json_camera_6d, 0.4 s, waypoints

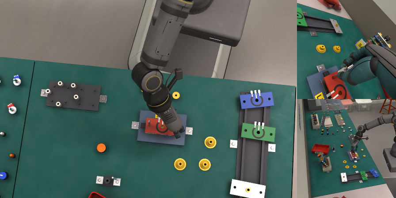R 78 72 1270, 14 20 97, 41 88 -24, 5, tips 13 30 104, 18 48 105, 3 48 105. Base. Camera 1344, -1 -21 -98
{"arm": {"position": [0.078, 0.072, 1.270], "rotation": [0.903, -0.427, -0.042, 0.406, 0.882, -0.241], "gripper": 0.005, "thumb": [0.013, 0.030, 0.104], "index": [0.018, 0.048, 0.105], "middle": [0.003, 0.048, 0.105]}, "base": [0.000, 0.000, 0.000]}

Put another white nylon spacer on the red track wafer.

{"arm": {"position": [0.077, 0.079, 1.303], "rotation": [0.898, -0.433, -0.080, 0.404, 0.883, -0.239], "gripper": 0.000, "thumb": [0.013, 0.036, 0.103], "index": [0.018, 0.044, 0.104], "middle": [0.004, 0.046, 0.104]}, "base": [0.000, 0.000, 0.000]}
